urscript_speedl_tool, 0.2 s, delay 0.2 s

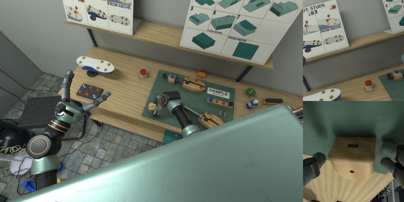R 19 824 394, -33 91 24, -12 21 -97, 74, tips 0 -46 145, 12 45 147, -12 45 146. L -229 435 296, 43 -10 90, 87 31 -38, 126, tips 0 75 145, 12 -74 147, -12 -74 147. Base. Camera 863, 0 88 47, 100 0 0

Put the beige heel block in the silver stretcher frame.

speedl(in_tool([0.000, 0.000, 0.000, 0.00, 0.00, 0.00]), a=5) # right
rq_move(151) # right
set_thumb([0.000, 0.049, 0.000]) # right
set_index([0.000, -0.053, 0.000]) # right
set_middle([0.000, -0.049, 0.000]) # right
speedl(in_tool([0.000, 0.000, 0.000, 0.00, 0.00, 0.00]), a=5) # left
rq_move(0) # left
set_thumb([0.000, 0.000, 0.000]) # left
set_index([0.000, 0.000, 0.000]) # left
set_middle([0.000, 0.000, 0.000]) # left
set_base([0.000, 0.000, 0.00])
